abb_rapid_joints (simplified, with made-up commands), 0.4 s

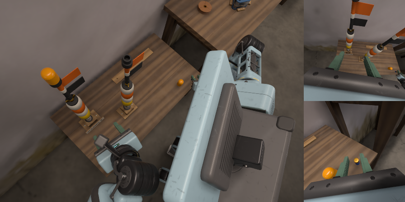R joints 83 83 -128 134 -16 -95 -29, 243 -510 665, 46 -68 -57, -83 -56 -1, 33. L joints 127 35 -52 123 77 -100 -124, 482 101 1127, 63 -31 -71, -44 -90 0, 60. Torso joints 329. Base. Camera 390 144 1698, 3 -33 -94, -89 -44 13
T_ROB_R: MoveAbsJ [82.6,83.5,-128.1,133.5,-16.4,-95.0,-29.4], v10, fine, tool0;
T_ROB_R: g_MoveTo 32.9;
T_ROB_L: MoveAbsJ [127.3,34.7,-51.5,123.2,76.6,-100.3,-124.0], v10, fine, tool0;
T_ROB_L: g_MoveTo 60.4;
Set_torso [329.0];
Set_base [0.0,0.0,0.0];

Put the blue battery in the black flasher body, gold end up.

T_ROB_R: MoveAbsJ [74.7,80.4,-121.2,127.6,-16.2,-92.7,-27.4], v80, fine, tool0;
T_ROB_L: MoveAbsJ [127.5,34.7,-51.4,123.0,76.7,-100.4,-124.0], v10, fine, tool0;
Set_torso [327.6];
Set_base [0.0,0.1,0.0];
